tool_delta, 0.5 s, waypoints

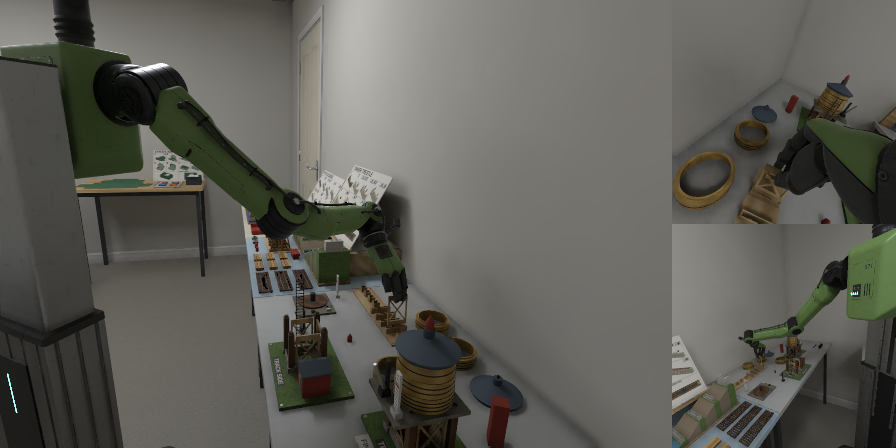R 170 416 862, 21 98 -1, 23 -6 -97, 0, tips 15 39 124, 23 54 125, 6 54 125, -10 38 59. Base. Camera 524, 1 26 97, 100 -3 0

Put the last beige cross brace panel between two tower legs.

R484488481500501483500t501510497i500495498m500495498r500500500 B500500500
